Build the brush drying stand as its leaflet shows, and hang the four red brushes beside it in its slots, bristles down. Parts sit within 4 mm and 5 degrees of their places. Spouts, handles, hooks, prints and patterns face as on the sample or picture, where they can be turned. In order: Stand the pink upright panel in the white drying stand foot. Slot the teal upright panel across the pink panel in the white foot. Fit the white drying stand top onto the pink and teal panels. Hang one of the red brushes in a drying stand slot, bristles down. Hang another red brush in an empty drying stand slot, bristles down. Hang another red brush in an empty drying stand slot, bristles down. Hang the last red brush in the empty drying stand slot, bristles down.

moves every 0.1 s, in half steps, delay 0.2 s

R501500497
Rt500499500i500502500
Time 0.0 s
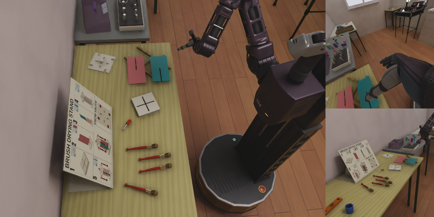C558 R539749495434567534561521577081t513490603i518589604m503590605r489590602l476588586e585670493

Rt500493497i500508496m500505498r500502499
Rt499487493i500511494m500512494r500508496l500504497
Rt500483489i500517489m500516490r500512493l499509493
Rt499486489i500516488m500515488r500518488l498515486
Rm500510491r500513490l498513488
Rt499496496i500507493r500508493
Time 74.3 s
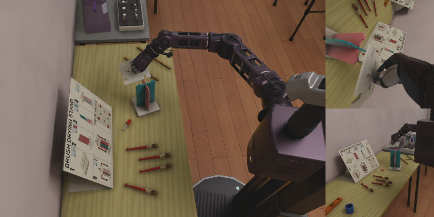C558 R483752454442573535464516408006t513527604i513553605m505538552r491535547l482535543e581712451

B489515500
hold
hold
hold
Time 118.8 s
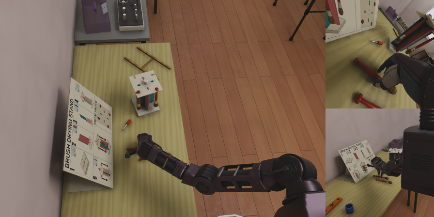C558 R492809389503600501485499599011t513523604i513555605m505537562r492534555l482532550e554754333

Rt500503500i501496500
Rt500503500i501496500
Rt500503500i501496500
Rt500501500i500499500
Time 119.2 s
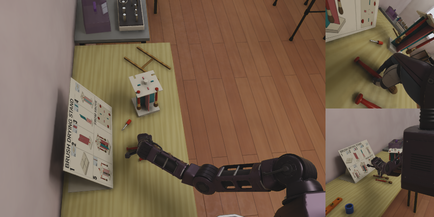C558 R492810389503600501485499599005t513526604i513551605m505537562r492534555l482532550e554754333

Rt500505499i500495498m500500499r500500499l500500499
R501494497t500509497i501490496m500500497r500500497l501500498
R501486497t501511496i502489496
R502470499t501512496i502489496m500500497l501501498
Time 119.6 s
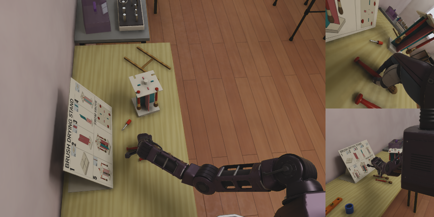C558 R492810389503600501485499599004t513527604i513549605m505537562r492534555l482532550e554754333

R502458499m500500497r500500498l501500498
R501452497r500500498
R501454497m500500497r500500498l500500498
R502470499
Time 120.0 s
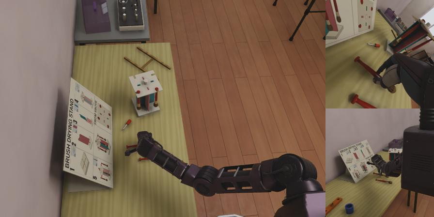C558 R492803389503600501485499599002t513528604i514548605m505537558r492534552l483533547e554754332

R502488499m500500498r500500498l500500498
Rm500500498r500500498l500500498
hold
R500496500
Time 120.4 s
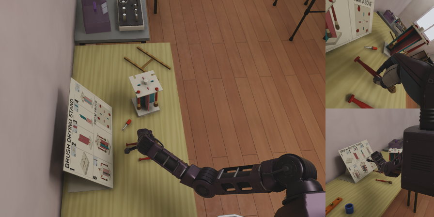C558 R492798389503600501485499599002t513528604i514548605m506537554r492534549l482533544e554754330

R494482506504498505500m500501498r500501499l500501499
R483468518510498511500
R472448530515496520500
R462434538519496525500
R458428537522494528500r499501499l500501500
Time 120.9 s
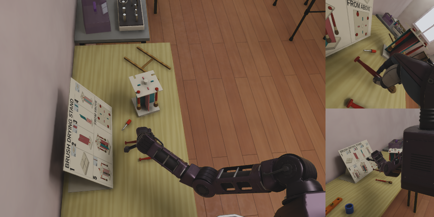C558 R489794392497600505484494598003t513528604i514548605m506538553r492534548l482534543e553753331

R456428533522492528500
R457430529520492529500
R456430527520490529500
R458432520520488529500
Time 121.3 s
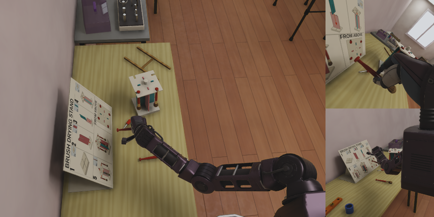C558 R479779401477595520482476595003t513528604i514548605m506538552r491535547l482535543e552751335

R459434516518486530500
R460440507516484530500
R463444504516484528500
R470456499511486522500
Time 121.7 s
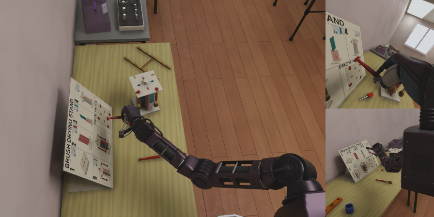C558 R469765405456585529480460589003t513528604i514548605m506538552r491535547l482535543e551750338

R480468498507490515500
R491482497503494509500
hold
R502498499
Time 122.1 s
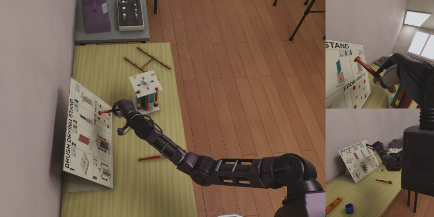C558 R463757406443576530479451584003t513528604i514548605m506538552r491535547l482535543e551749339

hold
hold
B500497501
B499492502
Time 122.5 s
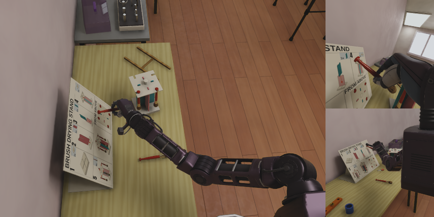C558 R462757406441575530479450584003t513528604i514548605m506538552r491535547l482535543e551749339

B498487503
B497481504
Rt502511497r500501500 B497475505
B496470507
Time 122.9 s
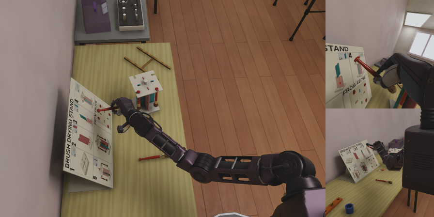C558 R461757409441575529478450584003t513528604i514548605m506538552r491535547l482535543e550749344

B496466508
B495462509
B494457510
B493452511
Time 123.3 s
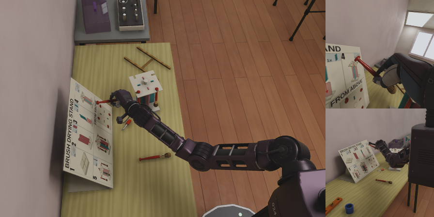C558 R459757420440575528476450583003t513528604i514548605m506538552r491536547l482535543e549749356

B494448512
B494445512
B493443513
B492440514
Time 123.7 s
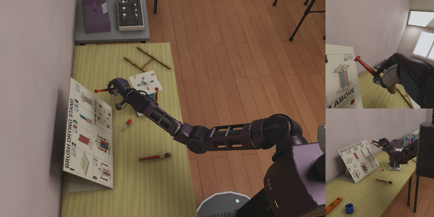C558 R455757436439575526474450583003t513528604i514548605m506538552r491536547l482535543e547749375

B492439514
B492435515
B492435515
B492434515
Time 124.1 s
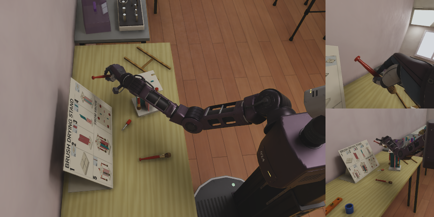C558 R449756454438575523470450581003t513528604i514548605m506538552r491536547l482535543e544749398

B492434515
R503496495 B492434515
B492435515
B492437514
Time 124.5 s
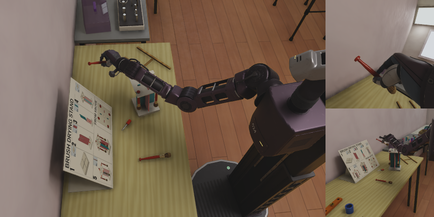C558 R441757474437575521466450580003t513528604i514548605m506538552r491536547l482535543e539749422

B492439514
B492441514
B493443513
B493446512
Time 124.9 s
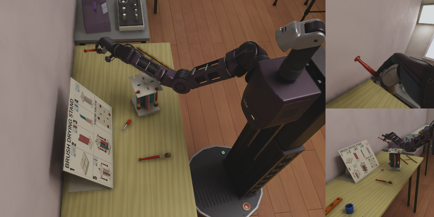C558 R433757493437575518463450578003t513528604i514548605m506538552r491536547l482535543e533749444

B494449512
B494453511
B495457510
B495463508
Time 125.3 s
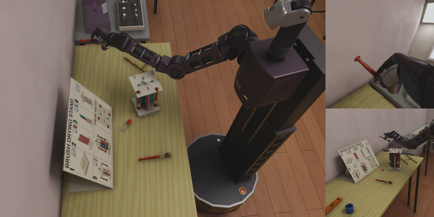C558 R426757508436575516460450577003t513528604i514548605m506538552r491536547l482535543e528749463

B496468507
B496472507
B497477506
B497482504
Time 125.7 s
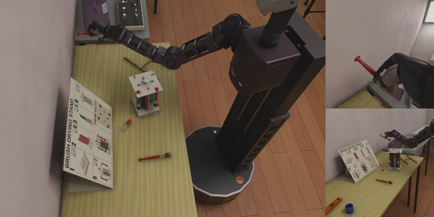C558 R422757517436575514459450576003t513528604i514548605m506538552r491536547l482535543e524749475

B498488502
B499493501
hold
hold
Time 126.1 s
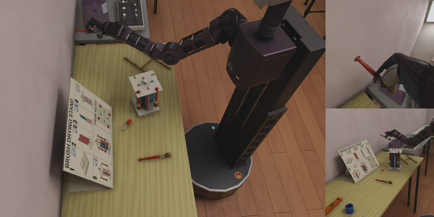C558 R420757522435575514458450576003t513528604i514548605m506538552r491536547l482535543e523749479

hold
hold
hold
R496488499500496506500
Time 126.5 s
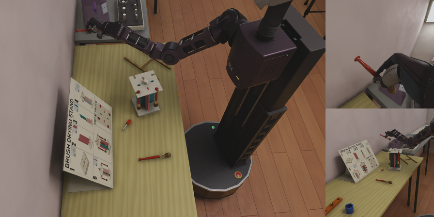C558 R420757521435575514458450576003t513528604i514548605m506538552r491536547l482535543e522749480

R486476496503490514500
R475466489503482522500
R471460482503476527500
R475460470501472527500
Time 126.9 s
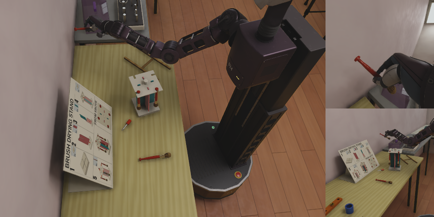C558 R417753521430571511458447573003t513528604i514548605m506538552r491536547l482535543e522749481

R480466460500468525500
R487474454499466523500
R493482448496466520500
R498490444496464518500
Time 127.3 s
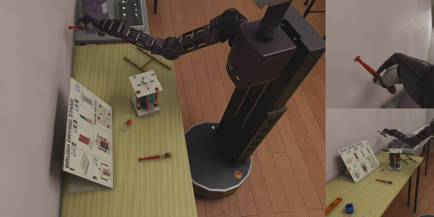C558 R411745513417555493453437562003t513528604i514548605m506538552r491536547l482535543e523749489

R504496442494462515500
R512504441491462511500
R518512439491460509500
R522518440489460506500
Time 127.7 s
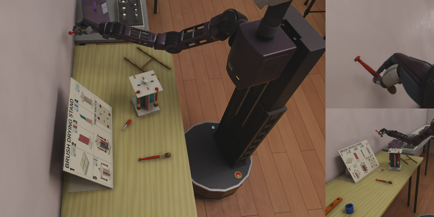C558 R411744500416545469446434552003t513528604i514548605m506538552r491536547l482535543e526748500

R529524442490460501500
R534528444489462499500
R539534447489462497500
R544538449487462494500
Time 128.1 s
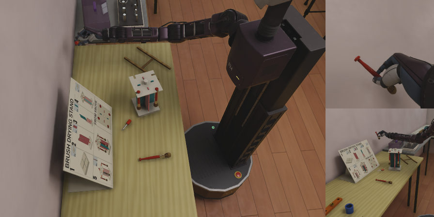C558 R416749487427539444435436540003t513528604i514548605m506538552r491536547l482535543e528744511

R548538454487462492500
R553540457485462488500
R557542462485464486500
R560542465484464484500
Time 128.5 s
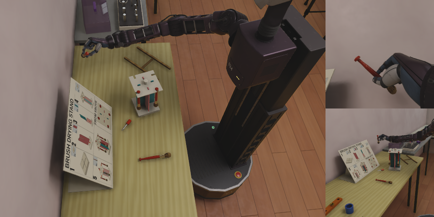C558 R426757477447536423422443527003t513528604i514548605m506538552r491536547l482535543e529739518

R561544467486466484500
R562542471485468482500
R565542474485468480500
R567538480484468478500
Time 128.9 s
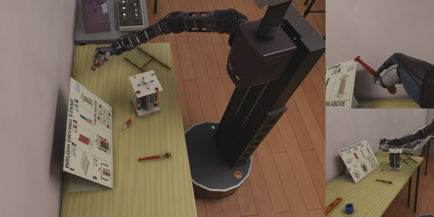C558 R439766470471531409411456513003t513528604i514548605m506538552r491536547l482535543e530738520

R566536482486470477500
R569536486485472475500
R568534488485474475500
R569530492485474475500t501512496i501490497
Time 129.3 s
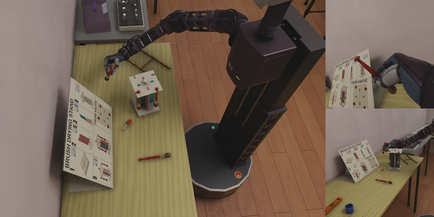C558 R453774466496523403404472497003t513528604i514548605m506538552r491536547l482535543e531738522

R567526492485474473500
R568524494482474472500
R564520496485478473500
R552514498489482478500
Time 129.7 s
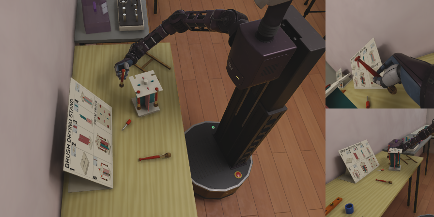C558 R468780465518510402402490481003t513529604i513549606m506538552r491536547l482535543e533739523

R539510497491486484500
R522504497495492491500
hold
R502498499500500500500
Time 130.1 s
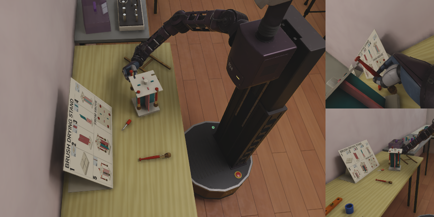C558 R477782465528500404404500472003t513529604i513549606m506538552r491536547l482535543e535740523

hold
R501500497
R503498491503500503500
R505496484506500504500
R508496479506500504500
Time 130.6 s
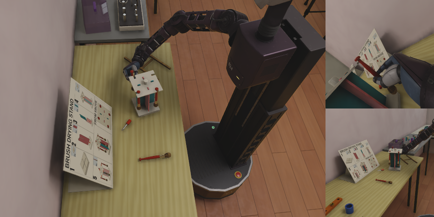C558 R477782465528500404404500472003t513529604i513549606m506538552r491536547l482535543e535740523

R510498478505500503500
R508498480t501510497i502488496
R507500483
R507500483
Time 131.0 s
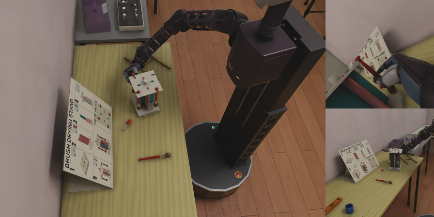C558 R478782460528504404404499472003t513529604i513549606m506538552r491536547l482535543e535739525

R508500485
R506502487
R506504492
R503502495
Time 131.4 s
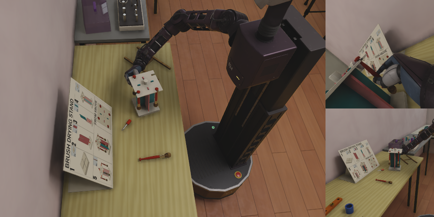C558 R480782457528504404404499472003t513528604i513549605m506538552r491536547l482535543e536739524

hold
hold
hold
Rt500506498i501494498
